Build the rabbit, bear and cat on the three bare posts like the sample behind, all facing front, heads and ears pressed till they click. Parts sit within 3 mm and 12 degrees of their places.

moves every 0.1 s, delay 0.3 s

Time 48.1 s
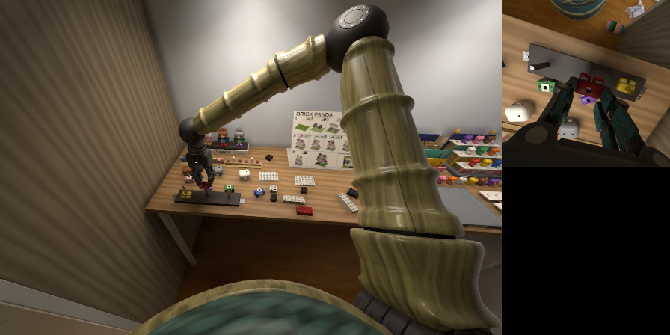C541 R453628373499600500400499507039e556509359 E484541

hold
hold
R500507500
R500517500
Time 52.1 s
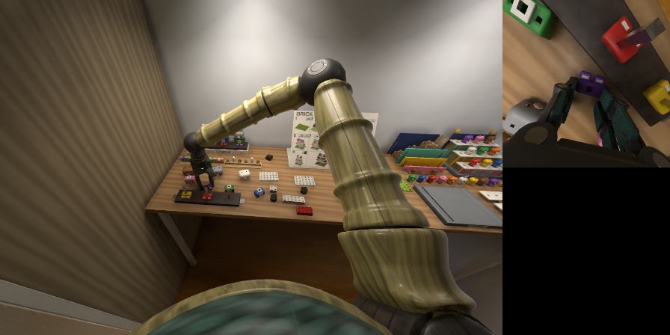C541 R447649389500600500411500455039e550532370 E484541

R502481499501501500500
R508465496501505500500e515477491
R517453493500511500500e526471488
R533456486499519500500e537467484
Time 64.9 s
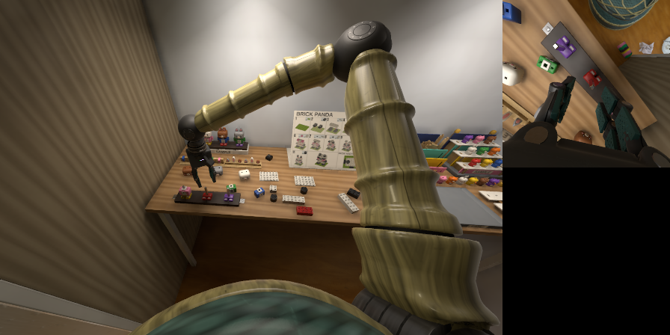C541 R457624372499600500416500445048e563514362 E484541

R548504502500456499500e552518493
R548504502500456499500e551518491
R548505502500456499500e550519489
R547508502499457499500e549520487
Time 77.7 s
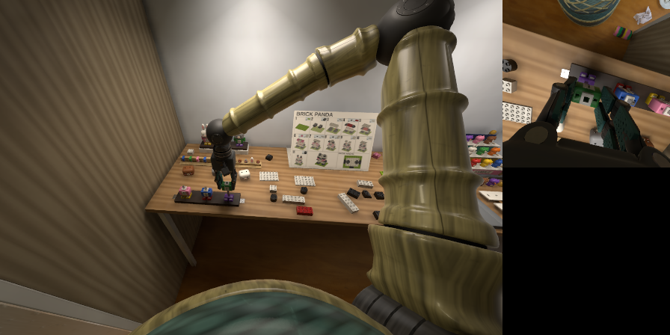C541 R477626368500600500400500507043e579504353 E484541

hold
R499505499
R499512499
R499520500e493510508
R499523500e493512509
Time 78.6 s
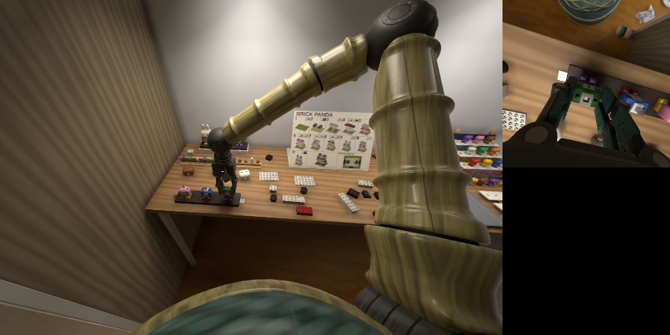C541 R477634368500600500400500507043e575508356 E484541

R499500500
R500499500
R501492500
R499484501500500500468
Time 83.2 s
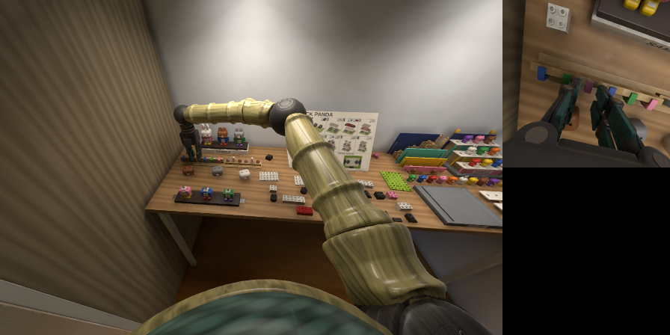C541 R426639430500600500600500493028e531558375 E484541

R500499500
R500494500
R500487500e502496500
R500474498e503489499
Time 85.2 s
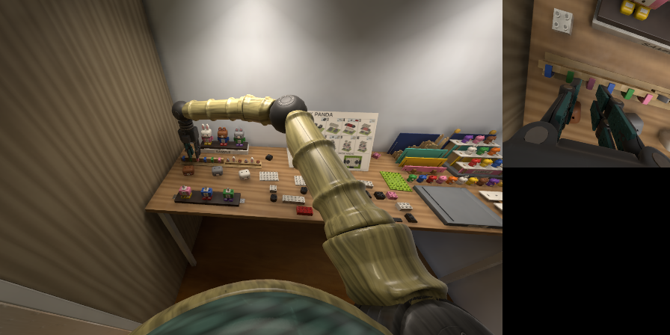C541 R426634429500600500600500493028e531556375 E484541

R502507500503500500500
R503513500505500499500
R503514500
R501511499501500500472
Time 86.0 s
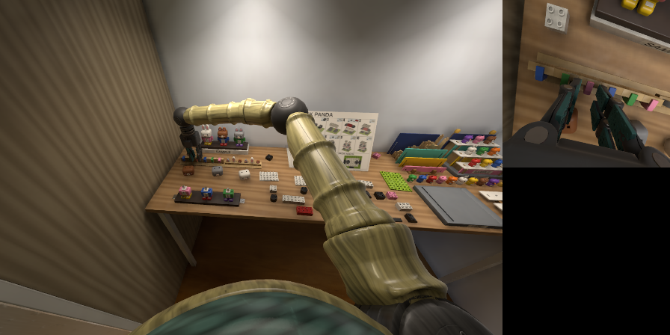C541 R427640429501600504600500493028e533557375 E484541

R499493500
R500485499
R499471495e504486498
R498463488500503500500e505481497
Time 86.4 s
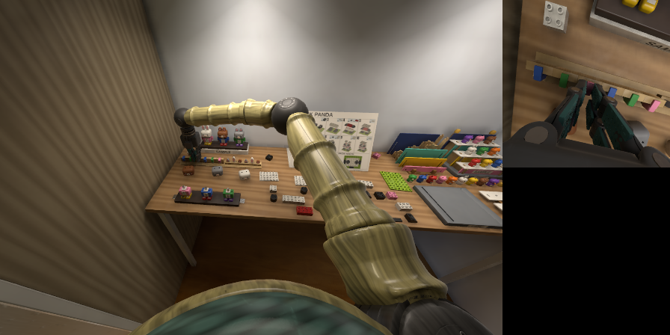C541 R427641429500600504600500493012e533558375 E484541

R496463474499516500500e506476496
R495471461498530500500e505471494
R494483455498538501500e500462490
R494494455498541501500
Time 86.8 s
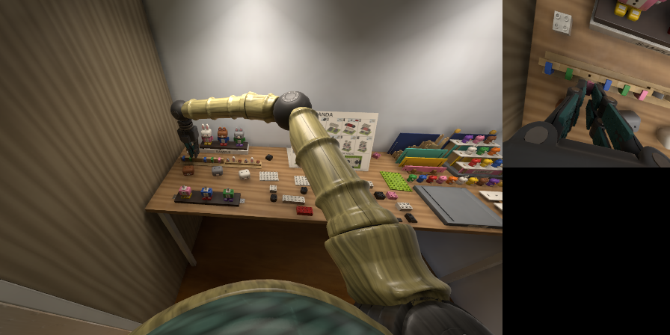C541 R427629427500600505600500491012e534551374 E484541

R493499455498542501500
R493501454498542502500e500479493
R494501454498541502500e500480493
R494502454498541502500e498479491
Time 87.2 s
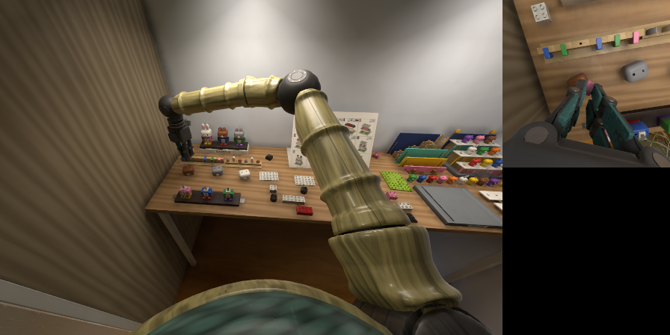C541 R424621412501600503586501450012e535537371 E484541

R493504454499540502500e495477489
R493508454499538502500e492477488
R494510464499527502500e492484491
R497513477500513501500e493494496
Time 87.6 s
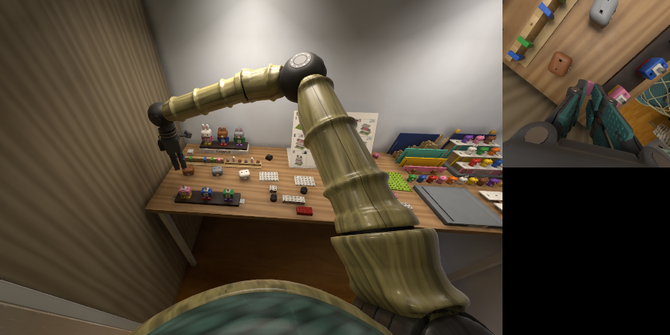C541 R421621389498600500533501406012e535527367 E484541

R499510490500504500500
hold
R500500500
hold
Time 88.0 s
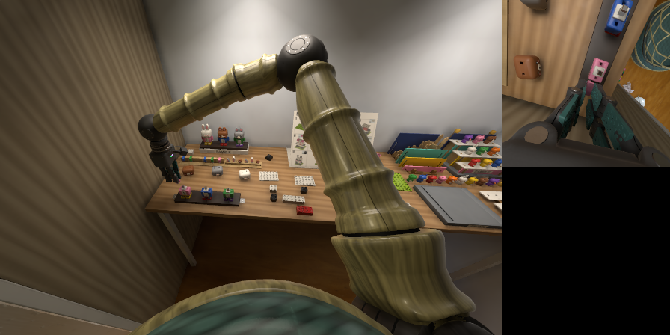C541 R419626374496600501494501400012e532520363 E484541

hold
R501503498
R502507495499500501500
R502510495
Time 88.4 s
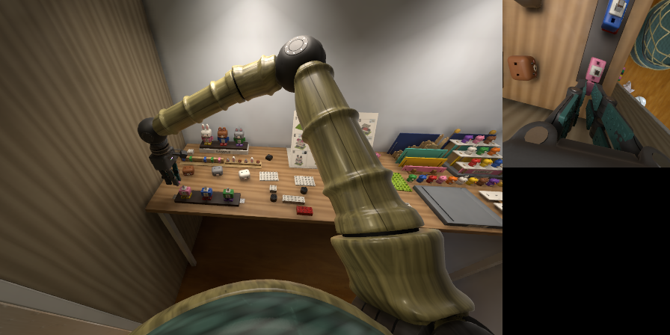C541 R419627373496600501493500400012e531520363 E484541

R501512497
R500512499
R500511499
R500508500
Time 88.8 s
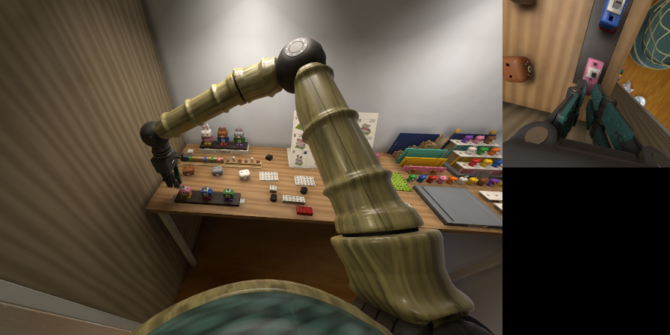C541 R420629372496600500493500400012e532521364 E484541

R500504500e502505503
Re502504502
hold
R500500500500500500511
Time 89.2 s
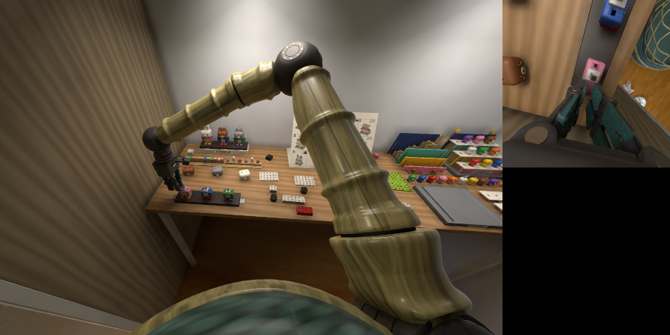C541 R420634371496600500493499400012e530523364 E484541

hold
hold
hold
hold
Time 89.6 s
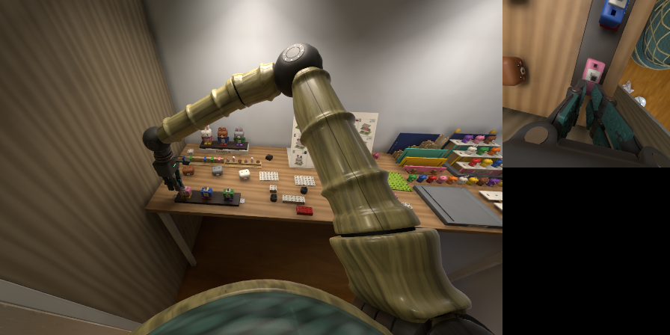C541 R420634371496600500493499400012e531524365 E484541

R500494500
R500486501
R505475508500502500500
R513466519500505500505e520486497
R522472531500517500500e524487498
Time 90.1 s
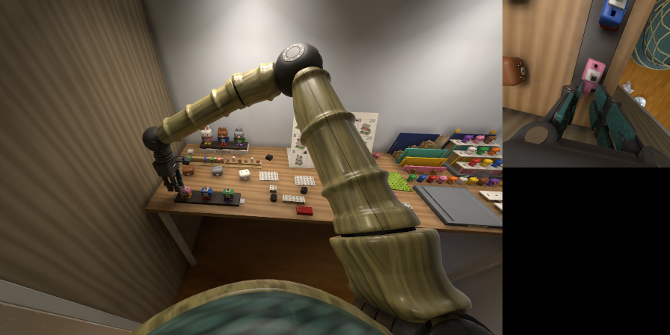C541 R420633371496600500493499400023e531523364 E484541

R529488540500531499500e520489497
R530502544500539499500e515493498
R530508544500542499500e511496499
R531511544500542499500e508498500
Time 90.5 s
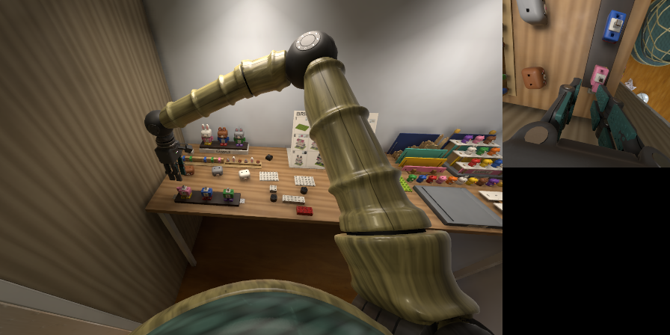C541 R425622379496600500482499402028e538518363 E484541

R530512543500542499500e505500500
R530512543499542499500e504501501
R530512543499542499500e502503502
R529513542500539499500e502506504
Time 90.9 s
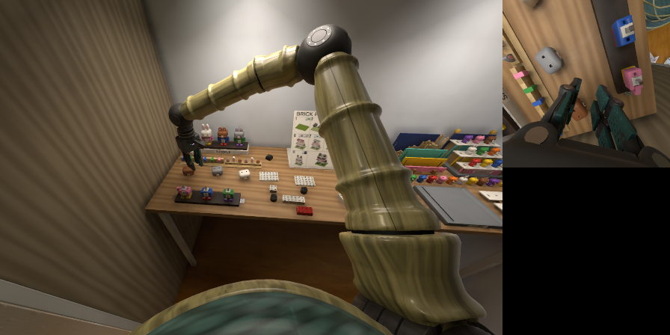C541 R438624399498600501428499430028e544516363 E484541

R528515540500535499500e502510505
R522514532500524500500
R514512520500511500500
R507506509
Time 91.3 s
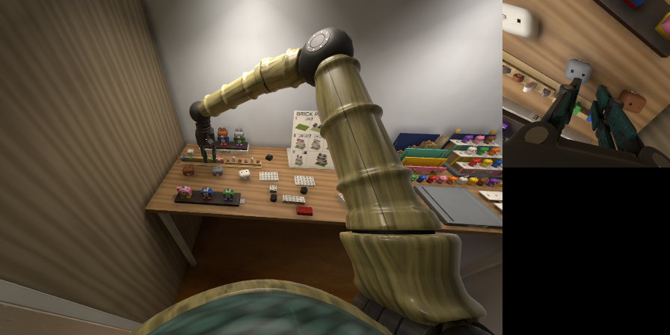C541 R450629415499600500402499478028e545518364 E484541

R502502503
hold
hold
hold
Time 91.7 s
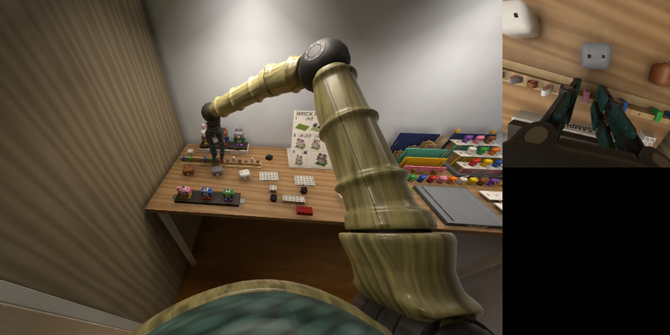C541 R458635427500600499400500508028e546522366 E484541

hold
R499500499
hold
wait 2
R498507500
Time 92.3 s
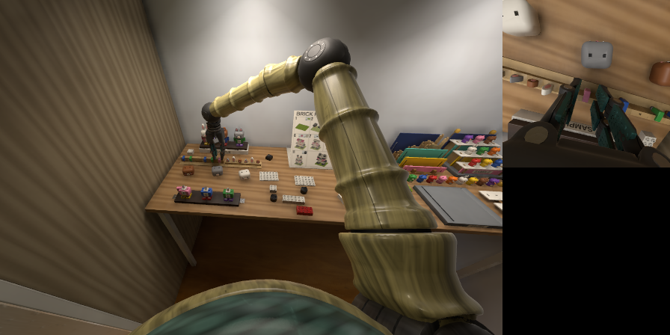C541 R458635427500600500400500507028e546522366 E484541

R497514501
R497516501
R498511501500500500472
R500505500
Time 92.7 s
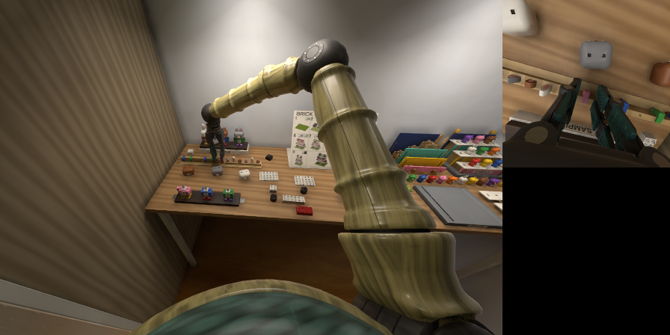C541 R458637427500600500400500507028e545522366 E484541

hold
hold
hold
R500493499
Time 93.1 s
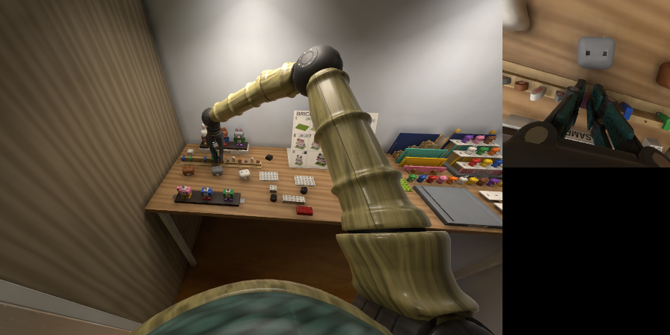C541 R457641428500600500400500507013e544525367 E484541

R499484499e504493497
R498469497e506486494
R495458493500498500500e506479490
R489454481500487500500e506477489
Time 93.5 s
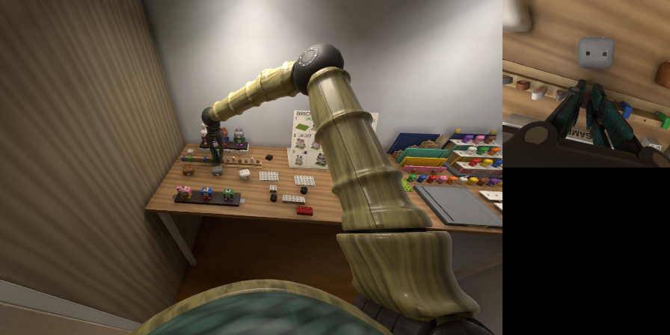C541 R457640428500600500400500507012e544524367 E484541

R482459469499474500500e505480490
R476474461499464499500e501490495
R473490457498458499500e497499499
R472502455498455499500e493505502
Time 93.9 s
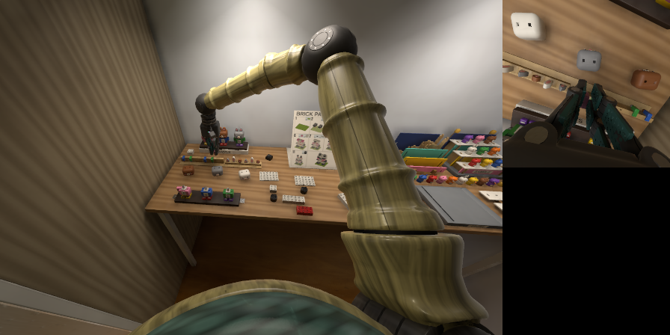C541 R455624424500600500400500499012e547516363 E484541

R472505454498454499500e491507503
R472506454498454499500e488508504
R472507455499455499500e486508503
R473510456499458499500e483509503
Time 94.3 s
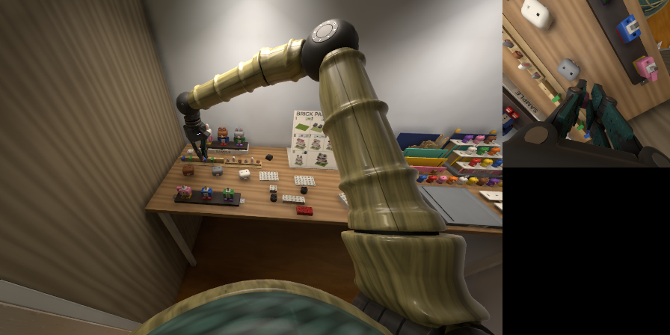C541 R443618403502600499423501436012e546514362 E484541

R475512458499463499500e481511503
R482513470499477500500
R489514483499490500500
R496509493
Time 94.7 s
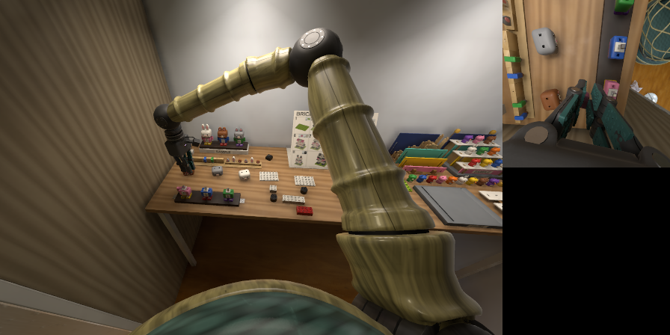C541 R431622384504600500478501402012e539517363 E484541

hold
hold
hold
R505499496
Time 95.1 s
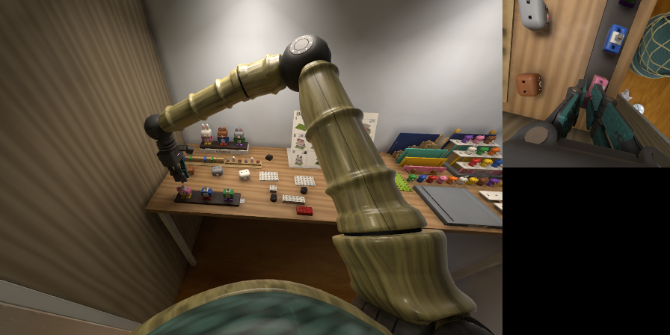C541 R427626377504600500493500400012e534520363 E484541

R512497491
R519496486
R523499483500499501500e522492499
R518510487e516500502
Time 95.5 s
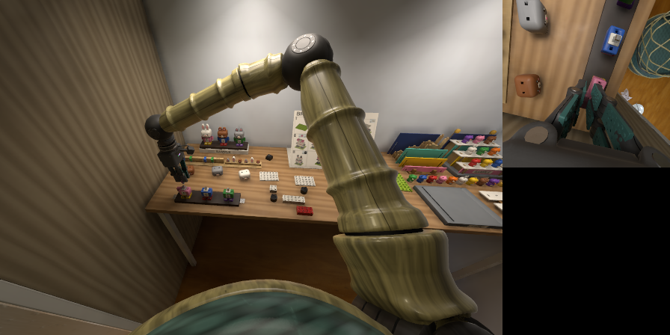C541 R429626376504600500493500400012e535520363 E484541

R510519493e506507504
R504519497
R501512500
R500508500
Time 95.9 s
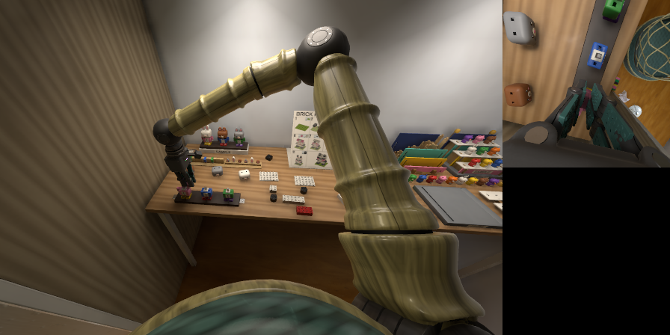C541 R436628370503600500494500400012e542517363 E484541

R499508500
R499506500
hold
hold
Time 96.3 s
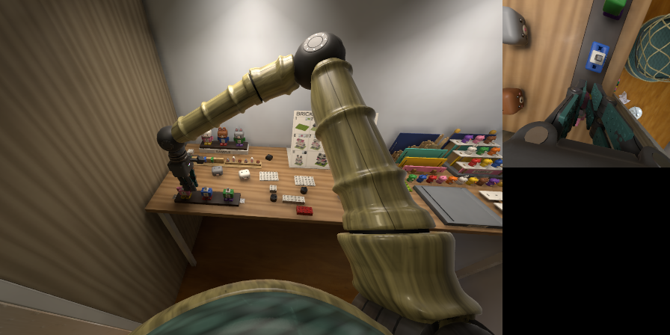C541 R437633370503600500494500400012e542519364 E484541

R500500500500500500511
hold
hold
hold
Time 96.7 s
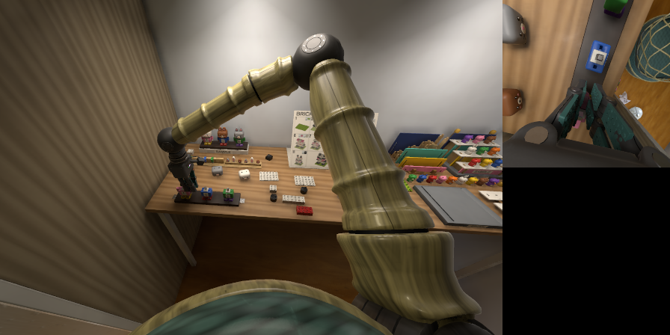C541 R437634370503600500494500400012e541520364 E484541

R500496500
R500488500
R496477506500498500500e504494498
R490467517500496500500e502495498
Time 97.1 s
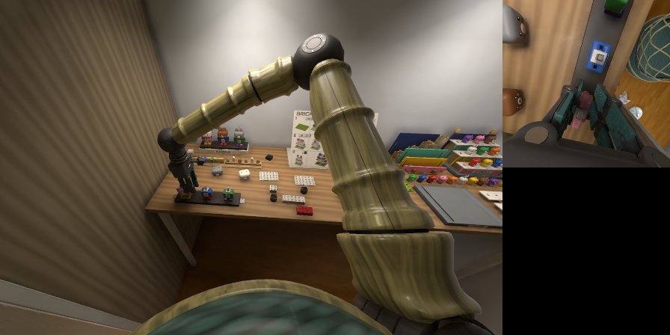C541 R437634370503600500494500400023e541520364 E484541

R484470531500487500505e497504502
R478484543500472500500e490519508
R474498549500462501500e483531512
R474508550499458501500e480537513
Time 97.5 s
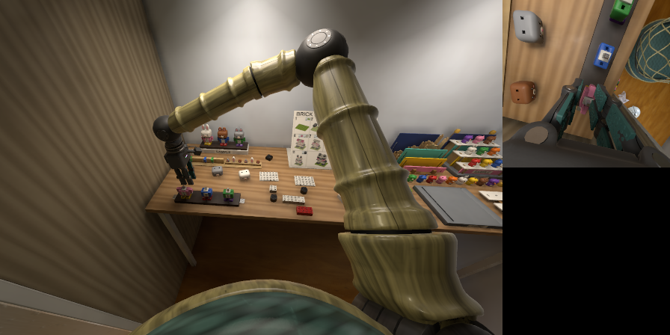C541 R434623375503600500499500400023e542517364 E484541

R475511549500458501500e478538512
R475512547500459501500e475537509
R475512546500460501500e473535506
R476513545501460501500e470537505
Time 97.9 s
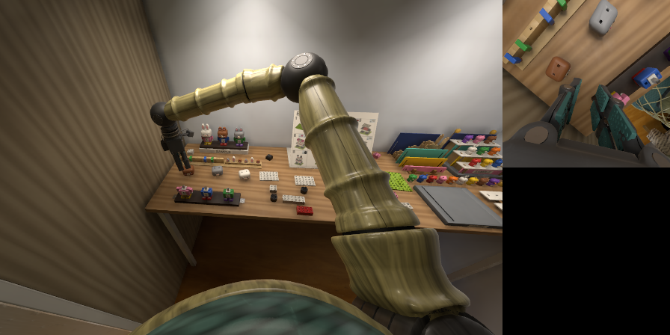C541 R424622396502600500552499415028e536529368 E484541

R476512545501461501500e469541503
R477514544500465501500e464540499
R479515541500471501500e462533494
R485514529501483500500e469525493
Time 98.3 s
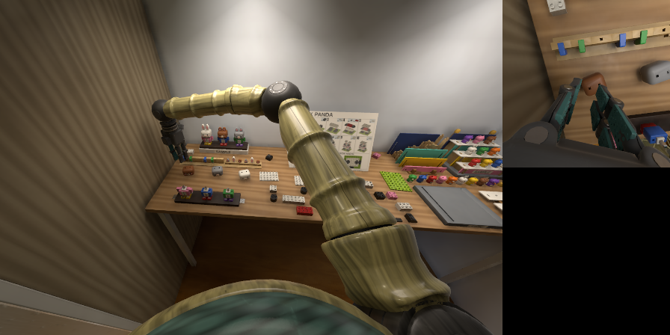C541 R415627413501600500588499452028e524545371 E484541

R491510516502493500500e481514495
R496505507
hold
hold
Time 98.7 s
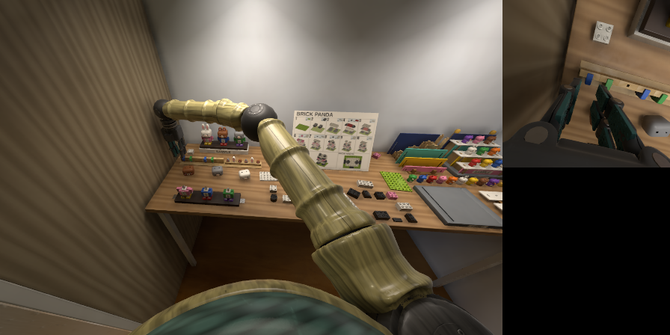C541 R406633430500600499600499491028e509560369 E484541

hold
R501508499500499500500
R503516499
R503518500
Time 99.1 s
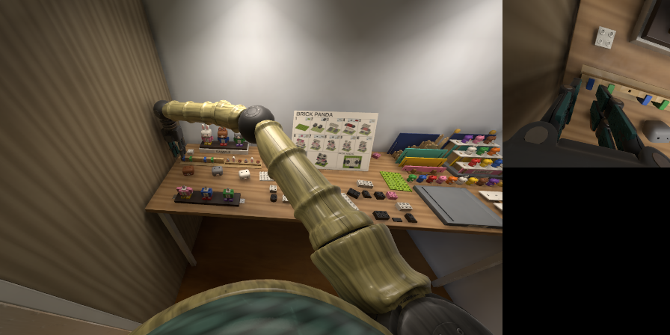C541 R405634431500600500600500493028e507561368 E484541

R502513500500500500472
R501507499
hold
hold
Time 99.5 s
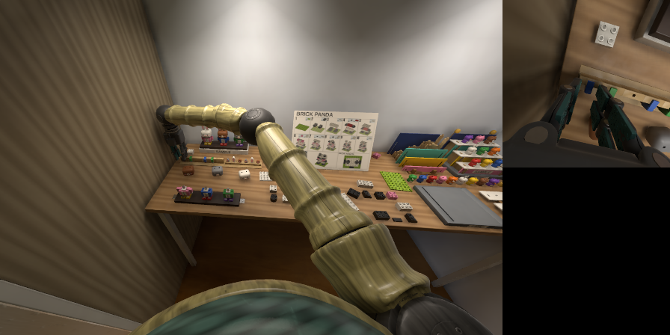C541 R406640431500600500600500494028e508563369 E484541

R500499500
R500494500
R500487500
R501475498e505489500
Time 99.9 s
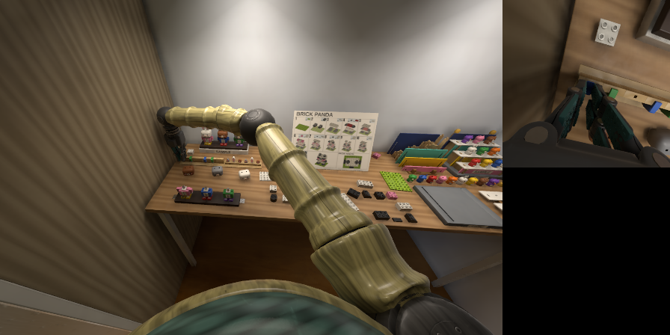C541 R406641431500600500600500494012e508564369 E484541

R503464494500501500500e510482501
R509457484500507500500
R516457473500514500500
R523469463499525500500e538453500
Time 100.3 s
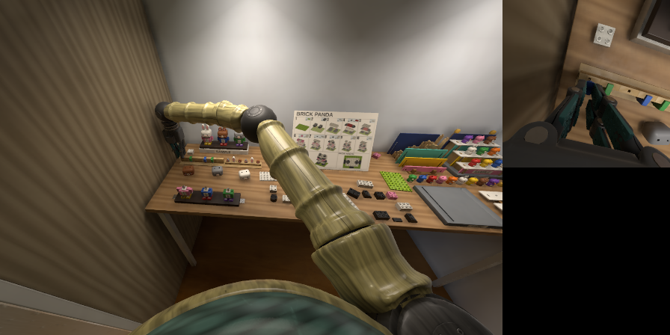C541 R407633431500600500600500493012e509561369 E484541

R527484457498534501500e540454498
R528496455498539501500e540463498
R528502454498540500500e537471497
R529506453498541500500e534473495
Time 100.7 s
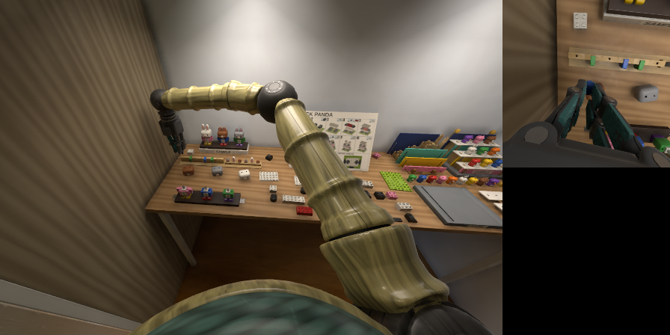C541 R414618418500600501594501466012e521544370 E484541

R530507452498541501500e533471493
R530507451498541501500e530470490
R529507452499541501500e525469488
R528511454499537501500e520472487
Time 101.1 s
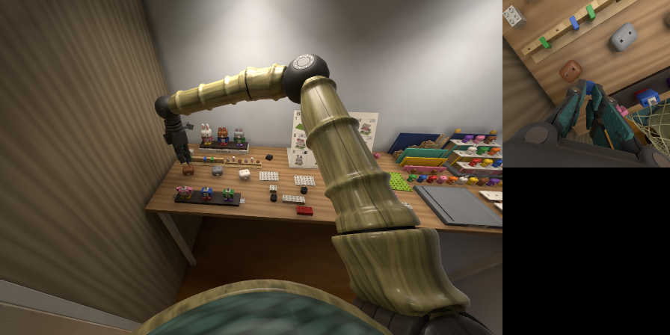C541 R426619398498600500559501419012e538529368 E484541

R526513457499531501500e515475488
R520514468499520500500e509486492
R511513482499509500500
R504511492
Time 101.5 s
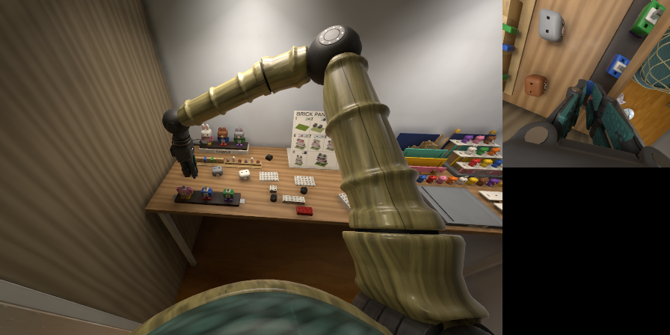C541 R439623378496600501506501400012e549516363 E484541

hold
hold
hold
R501503497
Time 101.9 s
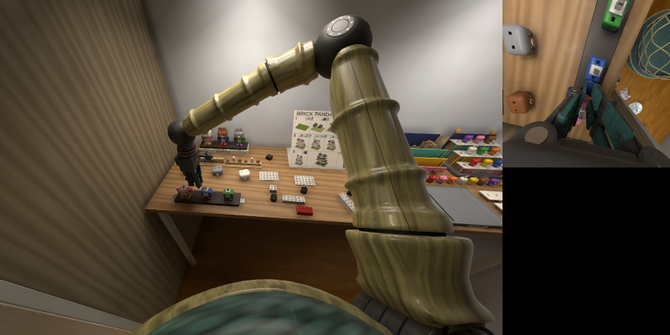C541 R443627371496600500493500400012e552512361 E484541

R503506495500499500500
R502509496
R501512499
R500513500
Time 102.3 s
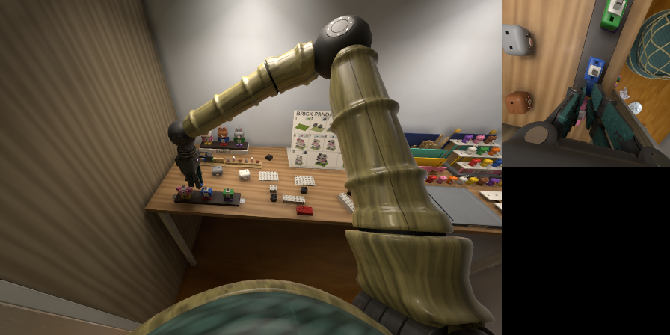C541 R443628370496600500493500400012e552512361 E484541

R500511500
R500506499
hold
hold
